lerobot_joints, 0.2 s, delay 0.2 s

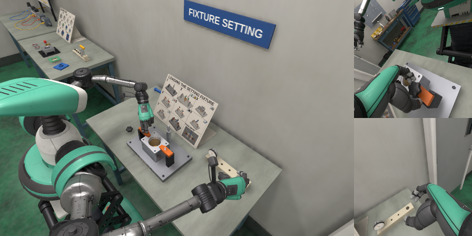R joints 48 129 -56 113 132 -16 42, 437 -526 288, 59 49 -64, 64 -76 1, 44, tips 15 17 124, 24 76 125, 7 77 125, -10 40 66, -21 39 59. L joints 97 35 -92 96 123 -71 -63, 415 11 153, 1 1 -100, 49 87 2, 49, tips 15 -15 124, 24 -79 126, 7 -79 126, -10 -40 66, -21 -40 59. Torso joints 275. Base. Camera 8 -691 963, 50 53 -68, 73 -68 0
{"right_j1.pos": 48.0, "right_j2.pos": 128.9, "right_j3.pos": -55.8, "right_j4.pos": 113.0, "right_j5.pos": 131.9, "right_j6.pos": -16.0, "right_j7.pos": 42.4, "right_grip.pos": 46, "right_thumb_x.pos": 15.0, "right_thumb_y.pos": 17.0, "right_thumb_z.pos": 124.4, "right_index_x.pos": 23.5, "right_index_y.pos": 76.3, "right_index_z.pos": 124.9, "right_middle_x.pos": 6.5, "right_middle_y.pos": 76.6, "right_middle_z.pos": 125.2, "right_ring_x.pos": -9.8, "right_ring_y.pos": 40.2, "right_ring_z.pos": 65.7, "right_little_x.pos": -21.5, "right_little_y.pos": 39.2, "right_little_z.pos": 59.4, "left_j1.pos": 97.3, "left_j2.pos": 35.0, "left_j3.pos": -91.6, "left_j4.pos": 96.2, "left_j5.pos": 123.4, "left_j6.pos": -71.3, "left_j7.pos": -63.5, "left_grip.pos": 51, "left_thumb_x.pos": 15.2, "left_thumb_y.pos": -14.7, "left_thumb_z.pos": 124.3, "left_index_x.pos": 23.9, "left_index_y.pos": -78.8, "left_index_z.pos": 125.6, "left_middle_x.pos": 6.5, "left_middle_y.pos": -78.7, "left_middle_z.pos": 125.8, "left_ring_x.pos": -9.9, "left_ring_y.pos": -40.5, "left_ring_z.pos": 65.9, "left_little_x.pos": -21.2, "left_little_y.pos": -39.7, "left_little_z.pos": 58.6, "t1.pos": 274.7, "forward.pos": 0.0, "left.pos": 0.0, "turn_left.pos": 0.0}

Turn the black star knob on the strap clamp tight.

{"right_j1.pos": 47.9, "right_j2.pos": 128.9, "right_j3.pos": -55.7, "right_j4.pos": 113.0, "right_j5.pos": 131.9, "right_j6.pos": -16.0, "right_j7.pos": 42.4, "right_grip.pos": 46, "right_thumb_x.pos": 15.1, "right_thumb_y.pos": 16.8, "right_thumb_z.pos": 124.4, "right_index_x.pos": 23.5, "right_index_y.pos": 76.7, "right_index_z.pos": 125.4, "right_middle_x.pos": 6.5, "right_middle_y.pos": 76.3, "right_middle_z.pos": 125.3, "right_ring_x.pos": -9.8, "right_ring_y.pos": 39.8, "right_ring_z.pos": 65.5, "right_little_x.pos": -21.1, "right_little_y.pos": 39.2, "right_little_z.pos": 59.4, "left_j1.pos": 107.9, "left_j2.pos": 45.7, "left_j3.pos": -102.5, "left_j4.pos": 117.3, "left_j5.pos": 97.3, "left_j6.pos": -46.0, "left_j7.pos": -2.9, "left_grip.pos": 51, "left_thumb_x.pos": 15.0, "left_thumb_y.pos": -14.4, "left_thumb_z.pos": 124.3, "left_index_x.pos": 23.8, "left_index_y.pos": -79.5, "left_index_z.pos": 125.6, "left_middle_x.pos": 6.5, "left_middle_y.pos": -78.6, "left_middle_z.pos": 125.9, "left_ring_x.pos": -9.9, "left_ring_y.pos": -40.0, "left_ring_z.pos": 65.7, "left_little_x.pos": -21.1, "left_little_y.pos": -39.2, "left_little_z.pos": 59.1, "t1.pos": 274.4, "forward.pos": 0.0, "left.pos": 0.1, "turn_left.pos": 0.0}
